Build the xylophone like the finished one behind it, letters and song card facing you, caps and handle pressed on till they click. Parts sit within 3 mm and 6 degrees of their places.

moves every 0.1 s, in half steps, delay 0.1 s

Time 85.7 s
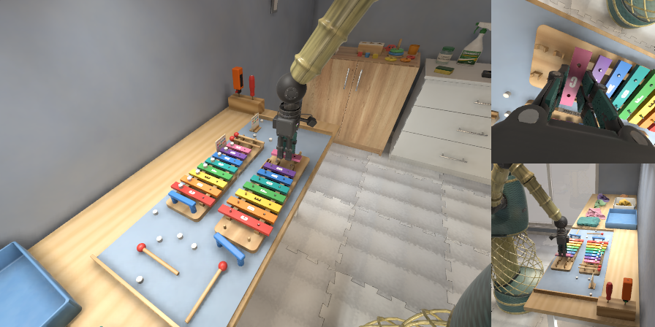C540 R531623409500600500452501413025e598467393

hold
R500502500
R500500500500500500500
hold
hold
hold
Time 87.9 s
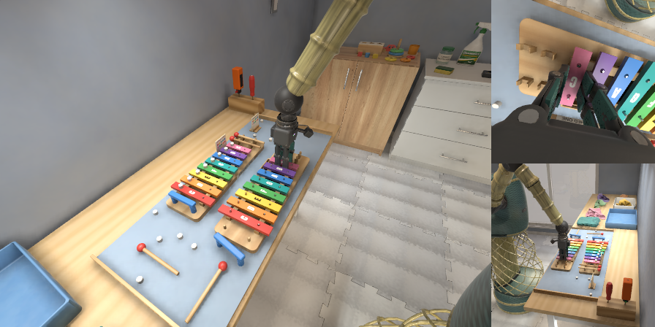C540 R530631408500600500448500414025e591471393

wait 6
R500500500500500500510
R500500500500500500503
R500492500
R500480500
R497466492
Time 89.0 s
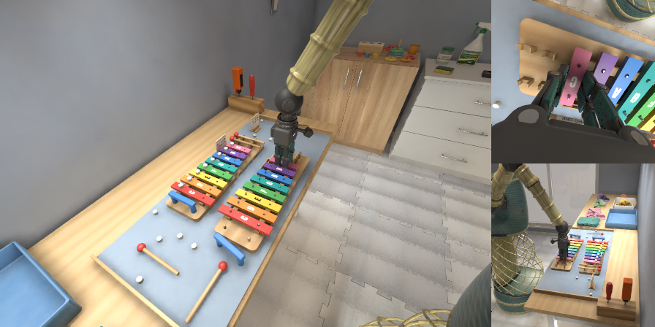C540 R530631408500600500449500414028e591471393

R491456481
R476462458500502500504
R461482431500506500500
R450496410501508499500
R442500397501506499500e431488436
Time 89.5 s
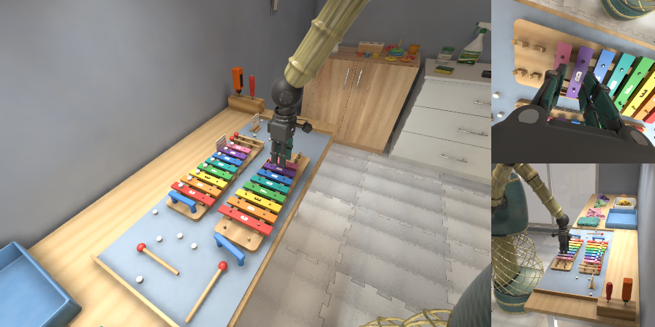C540 R525623400499600500447500415032e589464386

R441500393500506500500
R441500393499508501500
R440498395499508501500
R439498392500508500500
R441500393500508500500
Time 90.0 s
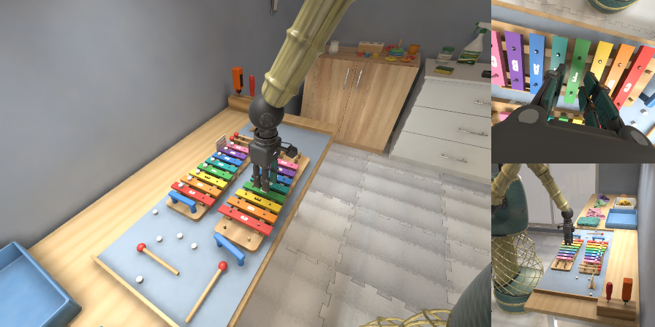C540 R509623371500600501441500419032e570462366

R442500395499506501500e449504434
R441500396499506501500e455506439
R441500396499508501500
R443500400499508501500
R450502410500506500500
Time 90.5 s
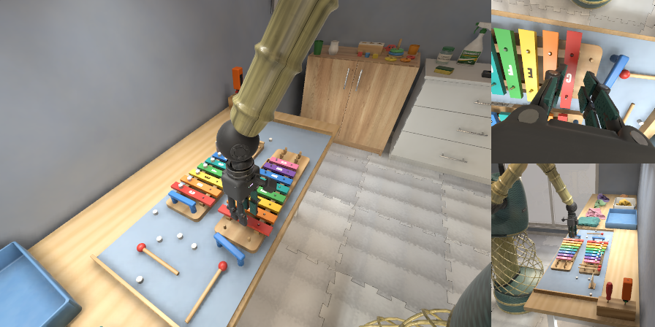C540 R493623342500600501436500424032e555463345

R464508433
R479512464499502501500
R490510485
hold
hold
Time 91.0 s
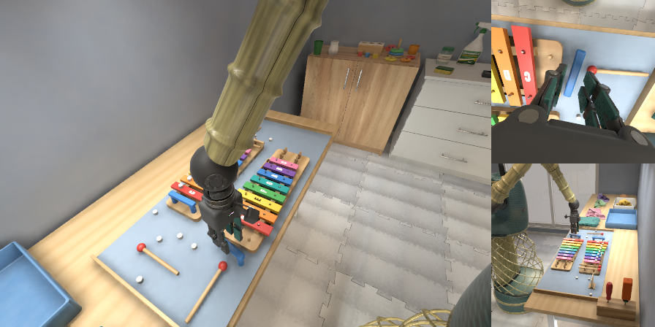C540 R484625327500600501433500426032e548466333

hold
R499514501
R497530500499500499500
R496538499
R497536500
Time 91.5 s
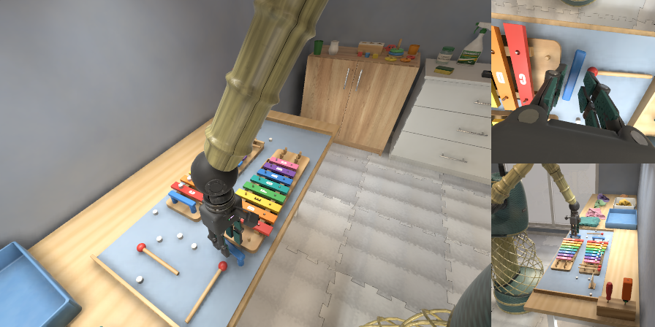C540 R484629326500600500433500426032e546468334

R500526500
R501514499
R500504500
hold
R500500500500500500476
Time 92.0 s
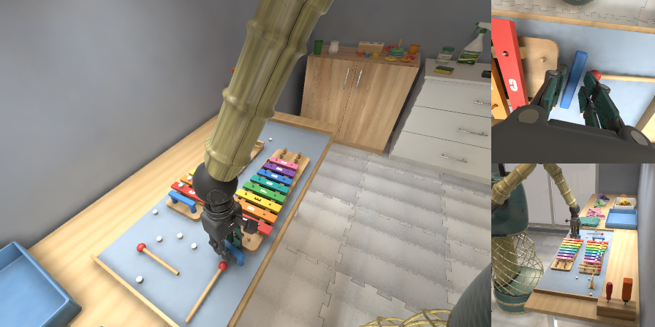C540 R483634326500600500433500426032e542472334

hold
hold
hold
hold
hold
R501486501
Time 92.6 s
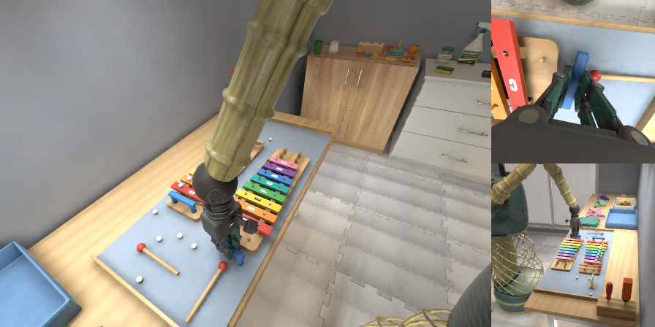C540 R483634326500600500433500426016e542472334

R502470504
R505446513500494500500e536466520
R511434524500488500500e548460531
R514448535500484500500e544468541
R517476540500482500500e531486546
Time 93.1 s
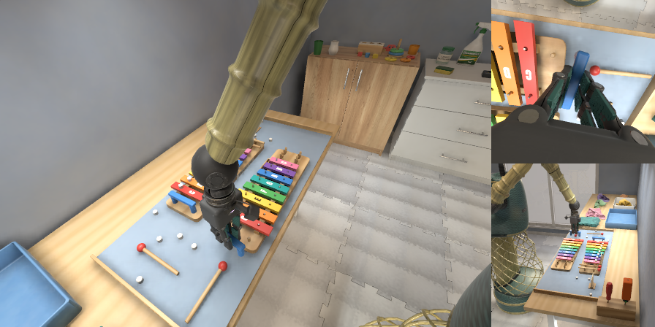C540 R484624329500600500436500423016e550465337

R516498539500482500500
R514510535501484499500
R509516522501490499500
R505518510500496500500
hold
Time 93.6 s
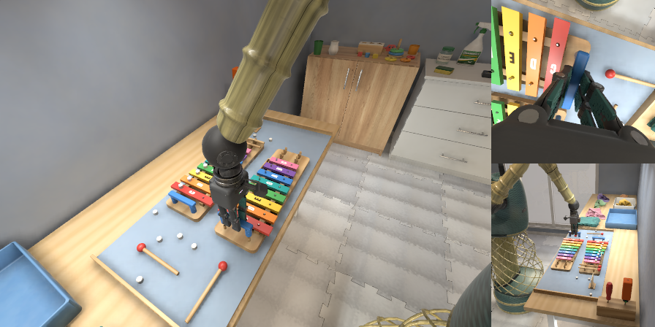C540 R488623339500600500448500415016e554465347

hold
R500498500
R500500500
hold
hold
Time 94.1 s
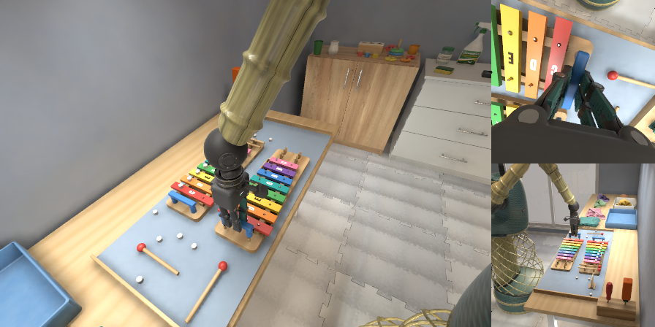C540 R489624339500600500448500414016e553466347

hold
R500500497
R498502496
R498506496500498500500
R500508497
R501510499
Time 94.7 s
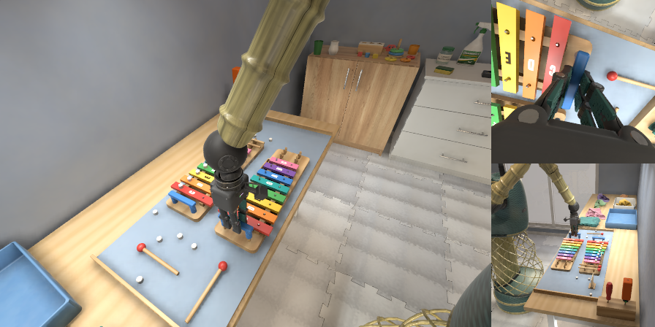C540 R488625339500600500449500414016e553466347

R500510500
R500510500
R500514500
R500518500
R501522499
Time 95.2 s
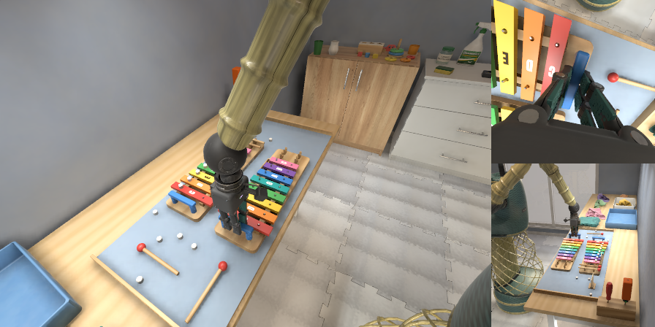C540 R488626339500600500450500414016e552467347

R501526499
R503528497
R506530497
R506528497
R500516500
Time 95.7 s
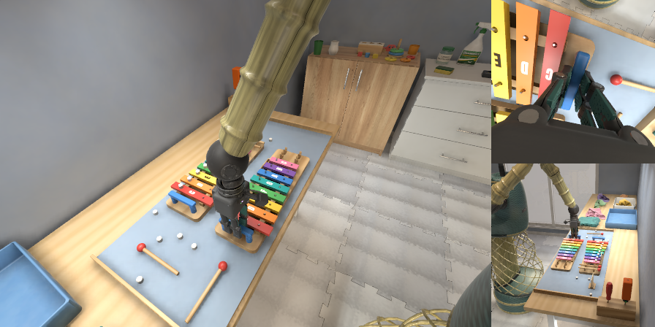C540 R488630338499600500449500414016e550469346

R500520500
R500522500
hold
hold
R500512500
R500502500
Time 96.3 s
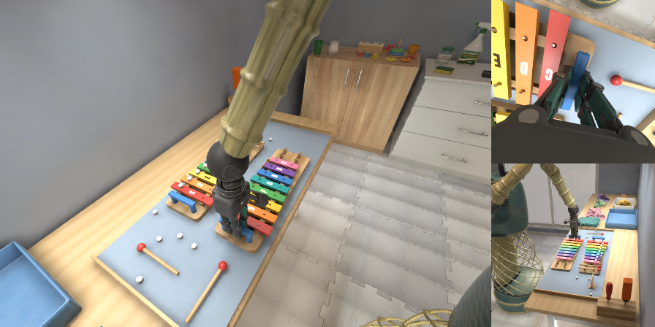C540 R488631338499600501449500414016e549469346

R500500500
R500500500500500497510
hold
hold
hold
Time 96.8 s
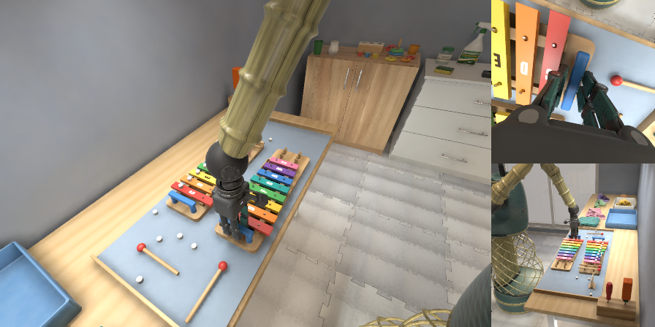C540 R488631338500600501449500414026e549469345

R500498500
R500486500
R500472500
R498452496499496499500e532476516
R495442487497486497500e536474523
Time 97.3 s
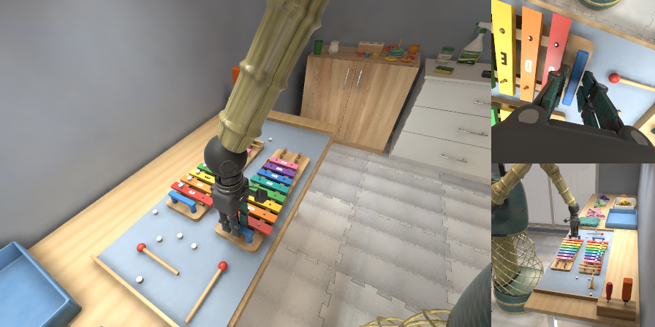C540 R488626338500600500450501414026e551467346

R486456474497466494500e519492526
R479480455495444490497
R472498442497428486500
R469504436498418485500
R471506432499414483500
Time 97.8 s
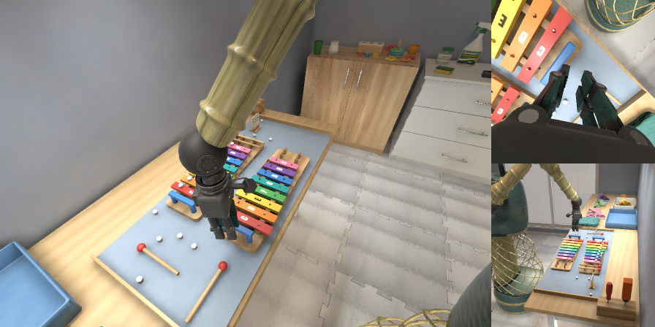C540 R483619328509600500494500400023e553468352

R471512432502412483500e447552481
R469528433506412484500e439556463
R469540433509414487500e437554447
R472544439510422490500
R476540450508436491500e455548458
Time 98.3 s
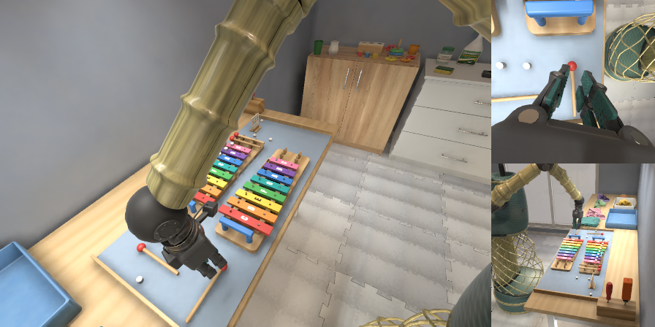C540 R475625310518597517569500428023e538482345

R485528467505458494500e473540488
R492514485503478500500e487526505
R498504496501492501500e496510507
hold
hold
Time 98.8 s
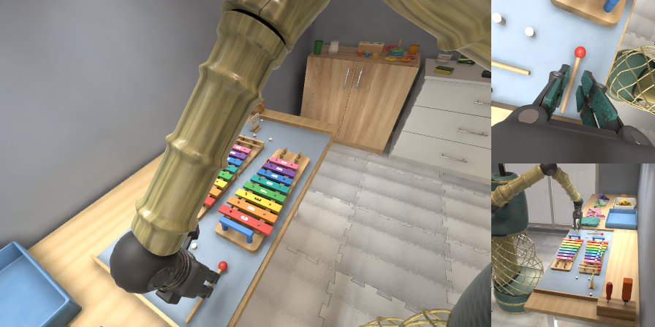C540 R472630304515595526586500450023e532491340

R500502500
hold
hold
R500512500
R500526500e491528516
R501532499500502500500e490542532
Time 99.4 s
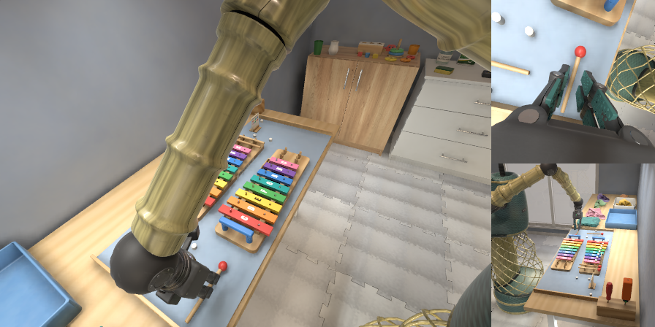C540 R472631303515595526586500449023e531492340

R500530500e490536523
R500522500
R501512499
R500506500
hold
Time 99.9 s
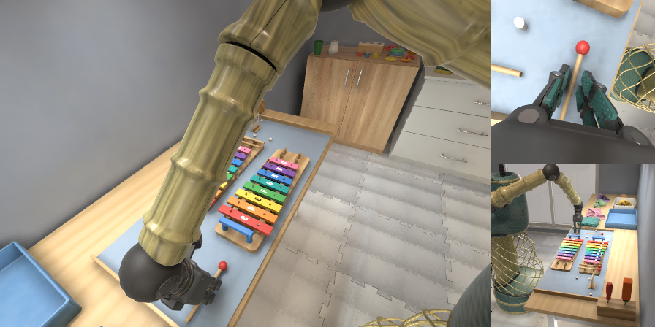C540 R472638303516595526586500449023e529499344

hold
R500498500500500500484
hold
R500500500
hold
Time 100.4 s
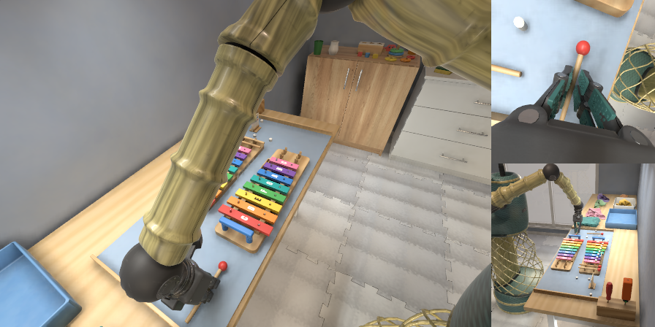C540 R472638303516595526586500449009e529499344

hold
R500500500500500500497
R500500500500500500505
hold
hold
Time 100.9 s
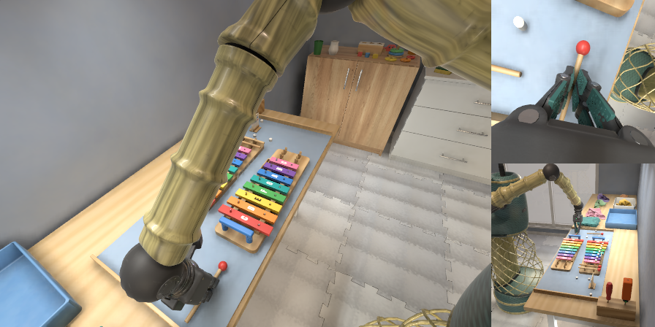C540 R472638304516595526586500449009e529499344

hold
hold
R501486499
R501470501
R504440507500498500500
R511418518500492500500e539448525
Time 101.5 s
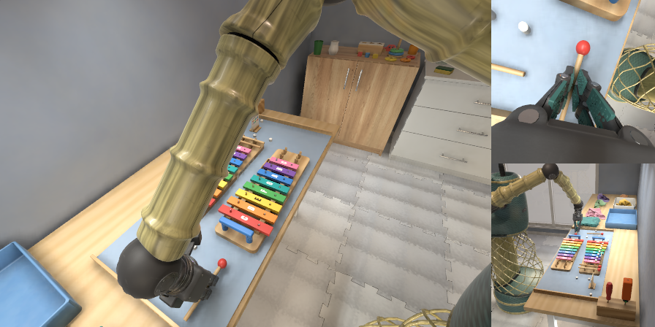C540 R472634304515595526586500449009e530497344

R524418544500484500500e554442548
R541434573499474499500e565444566
R553462599499466499500e571454579
R559488610499460499500e573468586
R564498614499458499500e577476588
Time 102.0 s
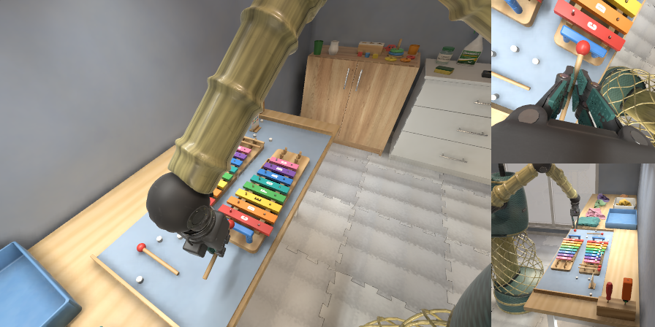C540 R482617322509596528595500470009e545482358

R564500614500458500500e581478586
R565500615500458500500e588482587
R564498614500458500500e594488584
R564500614499458499500e599492584
R562500612499458499500e606496582
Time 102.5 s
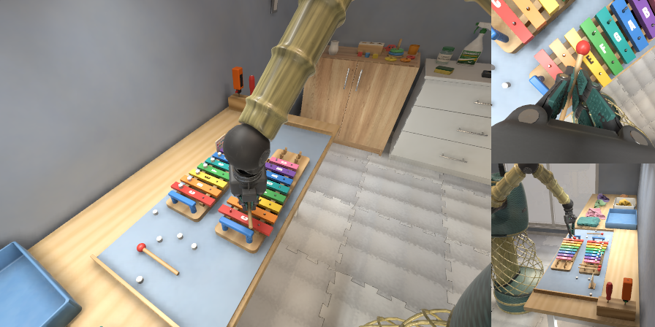C540 R500618353497596528599500510009e568477383

R562498612500458500500e613502578
R564500614500458500500e620508573
R564498614500458500500e624512569
R562498612500458500500e627516563
R561500614500458500500e631522556
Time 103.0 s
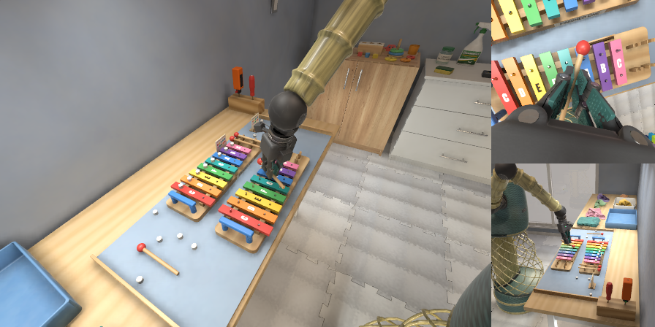C540 R517617385486596524588501548009e601478404

R562500612500458497500e631528548
R564500614500458497500e630534542
R561504611501460499500e624540536
R555524600500462500500e600548533
R545544583501468499500e569552529
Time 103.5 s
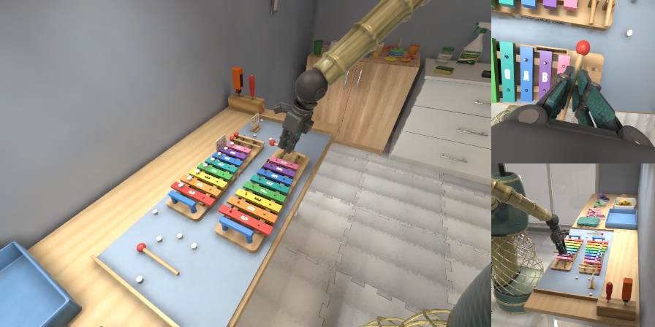C540 R534619416479597516563501578009e637487417

R529544554501480499500e533540520
R515534528501490499500
R503514508
hold
hold
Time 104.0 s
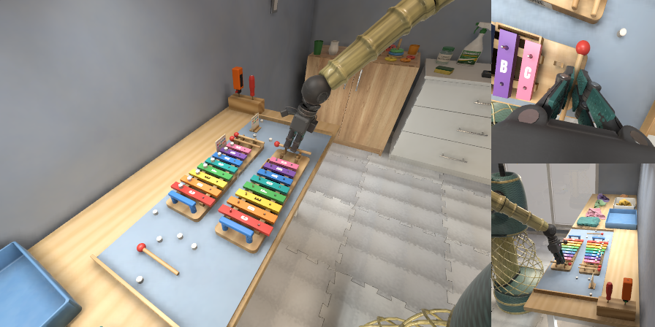C540 R540627426478597513552500586009e646496422

hold
hold
R501500499500498500500
R506502497
R506506497
R503508497
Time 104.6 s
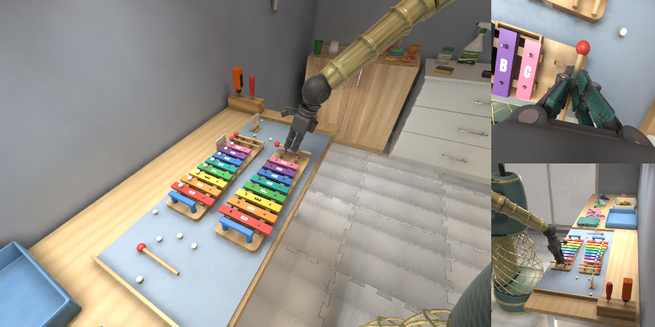C540 R540628426478597513551500586009e647496422

R501510499
R500510500
R500508500
R499508499
R499508499501500501500
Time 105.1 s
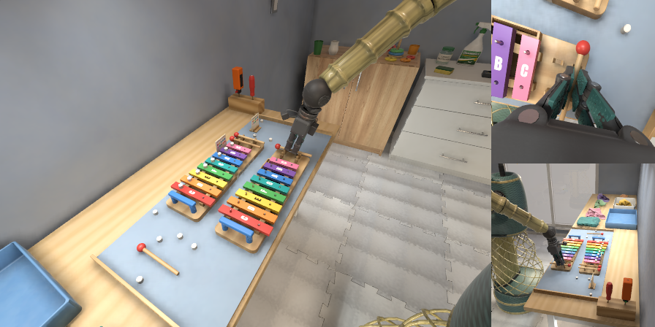C540 R541630426478597513551500586009e645497423

hold
hold
hold
R500498500500500500510
hold
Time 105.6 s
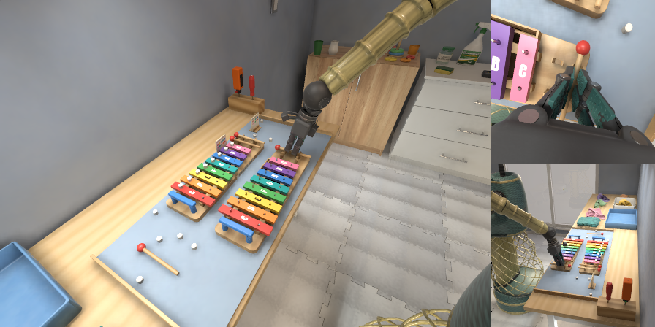C540 R541631426477596514551500586009e645498423

hold
R499500499
R499492499
R500480497
R494460492500506500500e512486492
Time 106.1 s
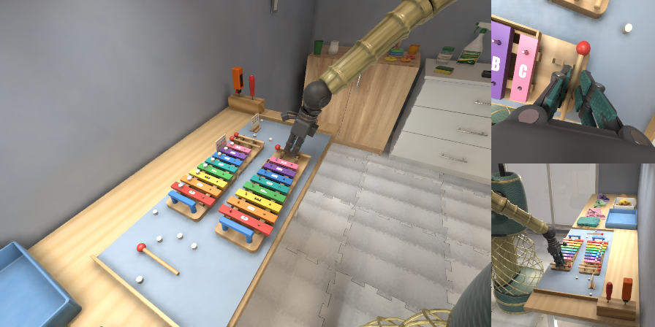C540 R541631426477596514551500586019e645497423

R484442482500514500500e502472486
R466446466499528499500e467458480
R444466445499546499500e413452473
R430488432500560497505e376452469
R424498424500566497500e356460461
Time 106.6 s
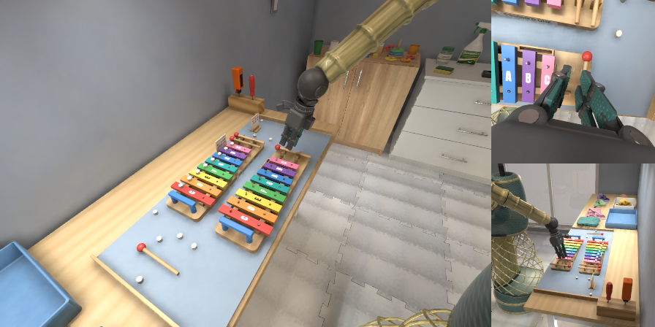C540 R534619419481597517568500573019e638489418

R419498419500572500500e351468454
R415500413500576500500e351476446
R409500407500580500500e349486436
R405500406499584501500e354494430
R406498407499584501500e367502429
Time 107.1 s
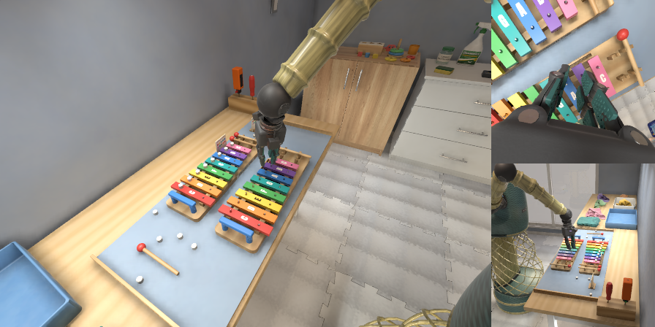C540 R511619396497597525599500513024e597481404

R407500406499582501500e377510430
R407500406499582501500e387516428
R406500404499582501500e395522427
R406500404499582501500e404526430
R406500404499582501500e412530430
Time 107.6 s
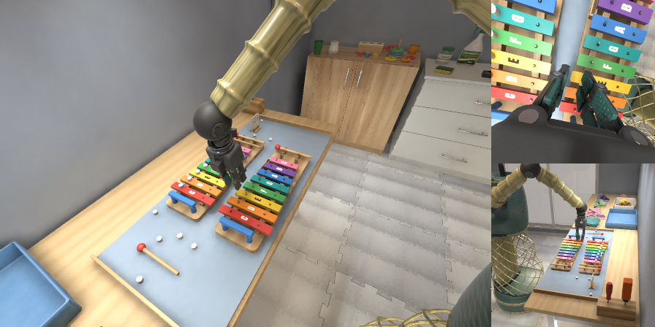C540 R485619370515597519579500439024e564484384

R405500406500582503500e418532429
R405504406500584503500e424536429
R406510404500584503500e428540430
R406524404500582503500e431550430
R407536409500580503500e432558432
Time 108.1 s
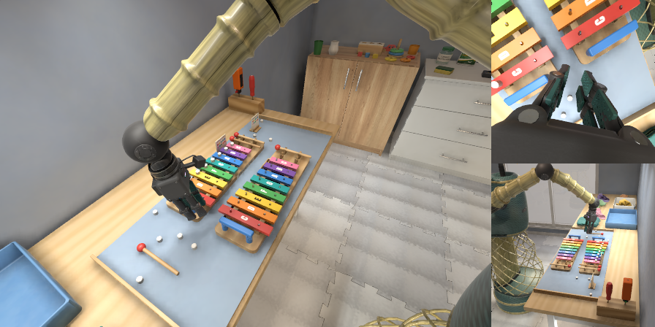C540 R459620344523597503513500401024e541494364

R415542418500574503500
R427542432500564503500
R452530455500542503500
R477516478500522503500
R491504495
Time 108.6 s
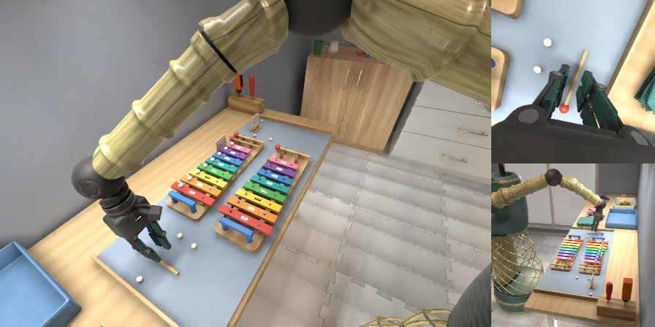C540 R438630322520597490453500412024e526508348

R499502501500502503500
hold
hold
hold
hold
hold
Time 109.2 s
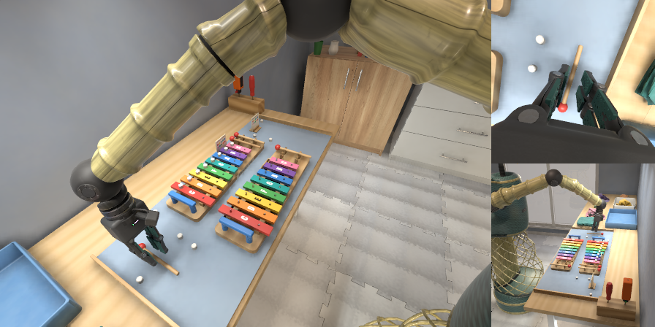C540 R437630322518598489449500414024e526508347

R499512501
R499524504501502499500
R499530504
R499530501500500500500
R500520500
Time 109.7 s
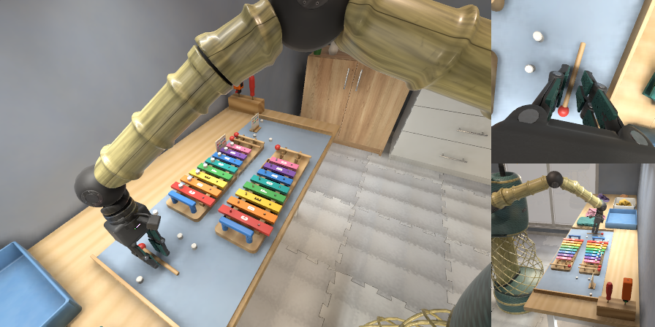C540 R437635322519598489449500414024e524512347

R501512501
hold
hold
R500498500500500500484
hold
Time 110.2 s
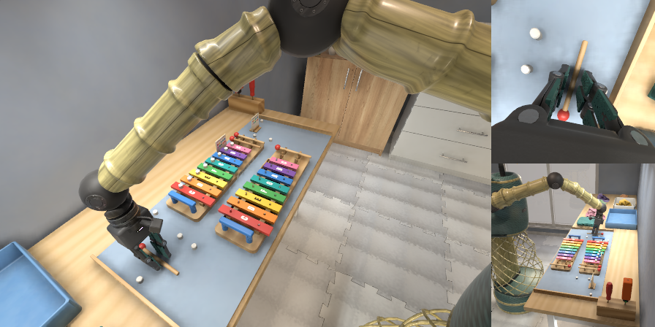C540 R437638323519598489449500414024e524514347

R500500500
hold
R500500500500500500497
hold
hold
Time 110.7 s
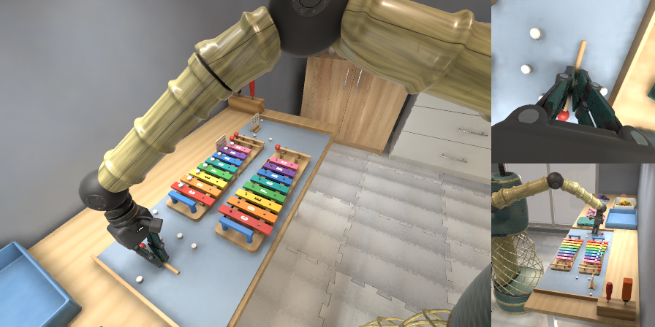C540 R437638323519598489449500414009e524514347

hold
R503488503e507492510
R509470508
R528440526
R548418545
R572416570e566412558
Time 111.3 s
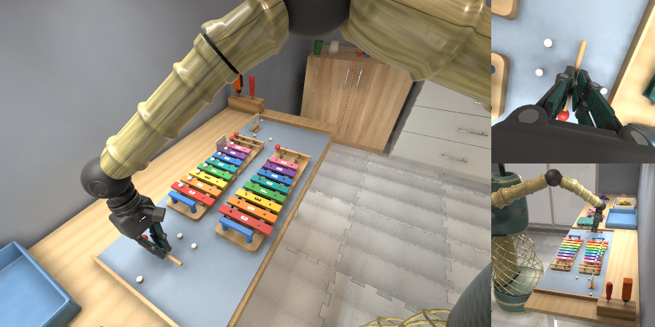C540 R441629327519598489449500414009e527508350

R588434584499500499500e575422569
R595462591e575438572
R598486594498500496500e571454571
R600498593e568466568
R598500594e570470565
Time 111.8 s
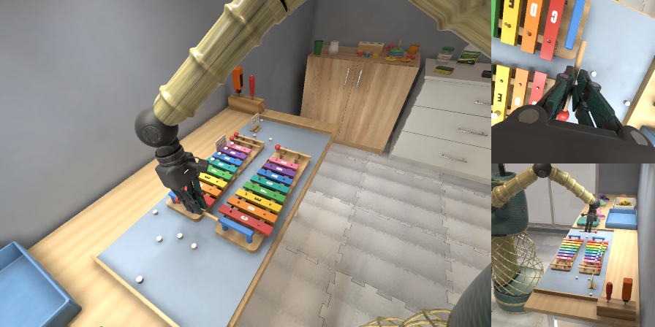C540 R465617350519598489449500414009e546488367

R597498593500500497500e572472561
R598498594e573476560
R598498594500500497500e577478558
R597500593e577482555
R597500593500500497500e577484552
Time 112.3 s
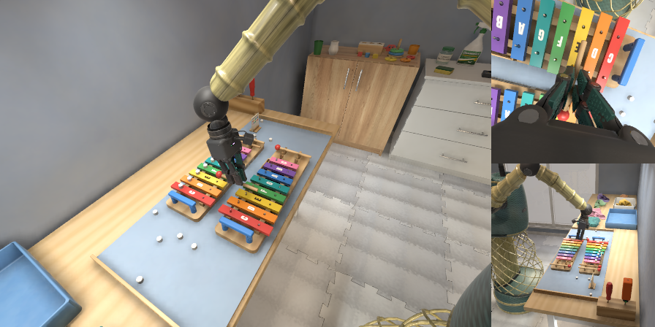C540 R491617375520597488449500414009e566481384

R597500593e580488549
R597498590500500497500
R598498591
R597500593500500497500e582496544
R594504590e579504544
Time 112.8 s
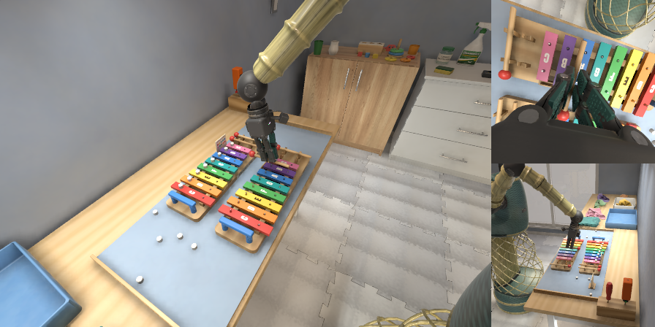C540 R518617400521597487448500414009e589477397

R584524583e562516539
R570544568500500497500
R547546544
R522532523
R506516508
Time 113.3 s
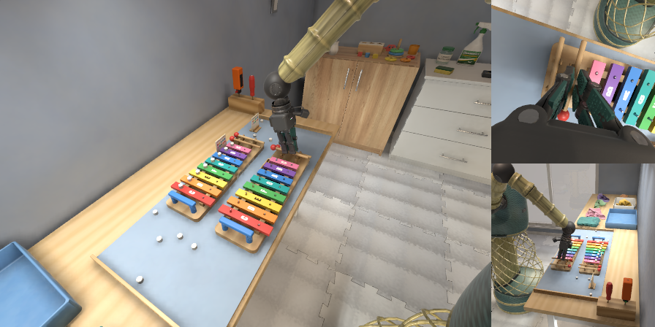C540 R536626418522597486448500414009e604482408

hold
hold
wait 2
R500500497
R498502496
R498504496500502500500
